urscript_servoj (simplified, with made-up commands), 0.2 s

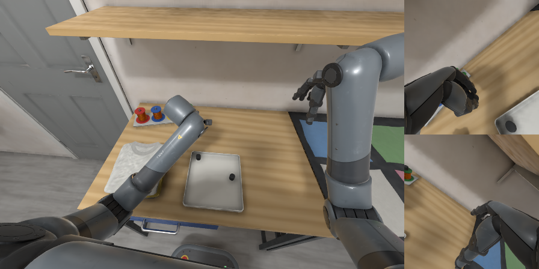R joints 34 25 -1 122 24 -115 23, 556 -252 1093, 0 0 -100, 100 0 0, 96, tips 17 -13 122, 29 106 123, 6 107 125, -18 107 121. L joints 20 16 -27 114 2 -93 37, 564 114 918, 0 -1 -100, -100 -2 0, 12, tips 17 -33 123, 25 -61 124, 6 -62 124, -14 -42 56. Torso joints 649. Base. Head 9 49. Camera 127 12 1401, 65 10 -75, 15 -99 0
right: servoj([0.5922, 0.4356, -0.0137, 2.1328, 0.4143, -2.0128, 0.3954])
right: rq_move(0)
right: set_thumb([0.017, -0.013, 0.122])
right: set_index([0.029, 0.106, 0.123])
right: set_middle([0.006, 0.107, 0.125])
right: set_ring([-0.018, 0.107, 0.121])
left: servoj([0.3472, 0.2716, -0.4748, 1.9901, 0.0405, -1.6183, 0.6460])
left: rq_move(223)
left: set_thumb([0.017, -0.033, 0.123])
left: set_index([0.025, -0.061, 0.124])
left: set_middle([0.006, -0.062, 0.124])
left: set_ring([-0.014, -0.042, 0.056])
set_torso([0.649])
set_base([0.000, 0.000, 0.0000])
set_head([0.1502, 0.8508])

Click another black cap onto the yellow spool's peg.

left: servoj([0.4020, 0.2987, -0.3988, 1.8950, 0.1024, -1.5675, 0.5998])
left: rq_move(254)
left: set_thumb([0.020, -0.059, 0.112])
left: set_index([0.024, -0.049, 0.119])
left: set_middle([0.006, -0.048, 0.117])
left: set_ring([-0.013, -0.042, 0.056])
set_base([0.000, 0.000, -0.0006])
set_head([0.1526, 0.8508])
